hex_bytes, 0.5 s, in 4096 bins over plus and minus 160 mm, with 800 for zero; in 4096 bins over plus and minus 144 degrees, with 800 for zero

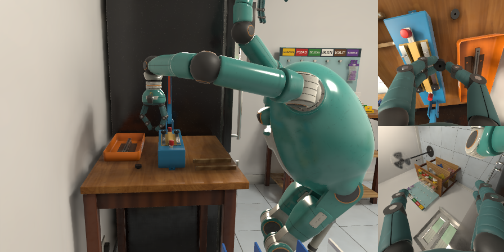R 390 -243 1413, 55 71 43, -73 66 -16, 126, tips 0 -75 146, 12 74 147, -12 74 147. L -134 246 1102, 0 100 0, -99 0 13, 14, tips 0 16 145, 12 -14 146, -12 -15 146. Base. Camera 381, 0 21 98, 100 -1 0

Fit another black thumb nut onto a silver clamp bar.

80080080080080080000080080080080080080080080080087B6D07E28048054ACFFF800800800800800800800800800800800800
